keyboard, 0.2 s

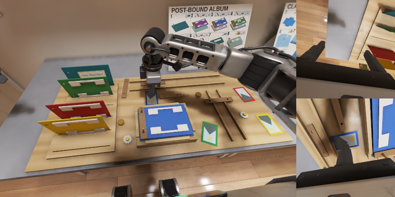R 16 395 358, 0 100 0, 7 0 -100, 0. L -480 249 262, 0 100 0, 99 0 11, 110. Base. Head -7 52. Camera 464, 0 79 62, 100 0 0

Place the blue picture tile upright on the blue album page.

R> a1 f24 e1
